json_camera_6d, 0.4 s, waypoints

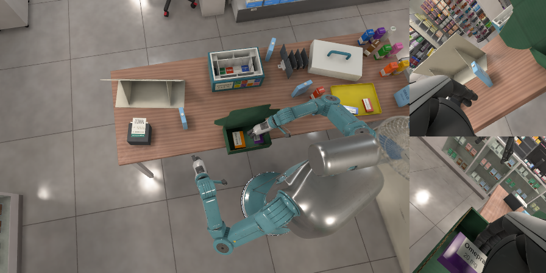R 286 -7 1438, 0 30 95, -98 17 -5, 44, tips 16 17 124, 21 76 125, 4 76 125. L -22 161 1308, -3 22 97, 37 91 -20, 96, tips 15 12 123, 21 -106 124, 4 -106 125. Base. Camera 2278, 0 -30 -96
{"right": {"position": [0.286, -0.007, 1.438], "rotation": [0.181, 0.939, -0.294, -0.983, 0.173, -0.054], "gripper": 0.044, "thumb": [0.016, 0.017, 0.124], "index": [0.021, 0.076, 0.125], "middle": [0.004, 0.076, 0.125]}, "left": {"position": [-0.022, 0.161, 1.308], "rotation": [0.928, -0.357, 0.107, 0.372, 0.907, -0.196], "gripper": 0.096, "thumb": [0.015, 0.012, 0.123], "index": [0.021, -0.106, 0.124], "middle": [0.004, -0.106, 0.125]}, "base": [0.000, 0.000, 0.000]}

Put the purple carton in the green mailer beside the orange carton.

{"right": {"position": [0.283, -0.017, 1.484], "rotation": [0.179, 0.939, -0.295, -0.984, 0.170, -0.056], "gripper": 0.030, "thumb": [0.016, 0.028, 0.122], "index": [0.021, 0.070, 0.124], "middle": [0.004, 0.072, 0.124]}, "left": {"position": [-0.022, 0.161, 1.309], "rotation": [0.928, -0.358, 0.106, 0.372, 0.907, -0.196], "gripper": 0.096, "thumb": [0.015, 0.012, 0.123], "index": [0.021, -0.105, 0.124], "middle": [0.004, -0.106, 0.125]}, "base": [0.000, 0.000, 0.000]}
